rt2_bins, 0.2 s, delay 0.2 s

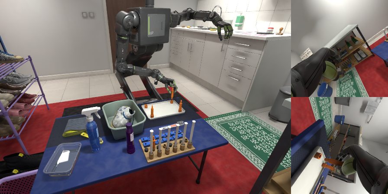R 264 44 107, 78 -37 -49, 43 90 0, 13, tips 15 32 124, 24 61 125, 7 60 125, -10 42 57, -22 42 52. L 393 412 499, 36 -14 -92, -85 35 -39, 30, tips 15 -24 124, 21 -69 126, 4 -70 125, -13 -71 121, -27 -72 110. Base. Camera 980 -777 631, -70 54 -47, 61 79 0

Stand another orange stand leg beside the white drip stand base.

0 128 128 128 128 128 128 255 128 128 128 128 128 128 128 128 128 128 128 128 128 128 128 128 128 128 128 128 128 174 128 128 128 128 128 128 128 128 128 128 128 128 128 128 128 128 128 128
